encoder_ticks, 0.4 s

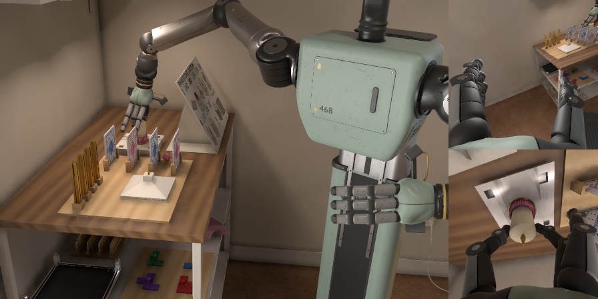R joints 60 126 -96 81 -52 18 31, 63 -821 914, 9 -15 -99, 93 38 2, 37, tips 0 -29 144, 23 80 145, 0 26 146, -23 88 141. L joints -4 56 15 134 -49 21 136, 441 142 1118, 34 -92 -17, -90 -27 -35, 126, tips 0 76 145, 23 -74 147, 0 -74 147, -23 -74 147. Torso joints 726. Base. Camera 1161 422 1536, -73 -56 -40, -62 79 2
2733,3481,958,2967,1453,2253,2397,37,0,-29,144,23,80,145,0,26,146,-23,88,141,2005,2688,2214,3576,1487,2292,3599,126,0,76,145,23,-74,147,0,-74,147,-23,-74,147,726,0,0,2048

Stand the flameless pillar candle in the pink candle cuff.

2739,3477,945,2966,1462,2250,2398,22,0,-7,137,23,80,145,0,-6,133,-23,89,140,2006,2688,2214,3577,1487,2292,3599,126,0,76,145,23,-74,147,0,-74,147,-23,-74,147,726,0,0,2048
